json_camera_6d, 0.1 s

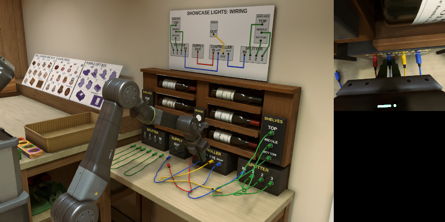R 169 225 1391, 34 74 58, 72 19 -67, 11. Base. Camera 1414, 1 -97 -26
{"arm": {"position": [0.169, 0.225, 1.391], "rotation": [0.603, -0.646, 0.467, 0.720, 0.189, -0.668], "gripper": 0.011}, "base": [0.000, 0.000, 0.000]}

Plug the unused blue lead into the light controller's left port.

{"arm": {"position": [0.171, 0.224, 1.393], "rotation": [0.596, -0.663, 0.452, 0.720, 0.192, -0.668], "gripper": 0.030}, "base": [0.000, 0.000, 0.000]}
